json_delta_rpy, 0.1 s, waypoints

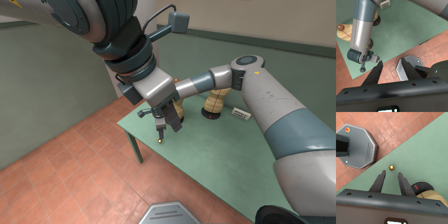R 524 1 96, 0 0 -100, 100 10 0, 46. L 350 -27 428, 18 -31 -93, -87 -49 0, 68. Base. Camera 137 -6 666, 70 -6 -71, -9 -100 0

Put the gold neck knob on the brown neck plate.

{"right": {"position": {"x": -2.6, "y": 6.8, "z": -19.9}, "rotation": {"roll": 0.2, "pitch": -0.3, "yaw": 0.0}}, "left": {"position": {"x": -0.2, "y": -0.7, "z": 0.1}, "rotation": {"roll": 0.5, "pitch": 0.3, "yaw": -0.4}}, "base": {"forward": 0.5, "left": 0.0, "turn_left": 0.0}}
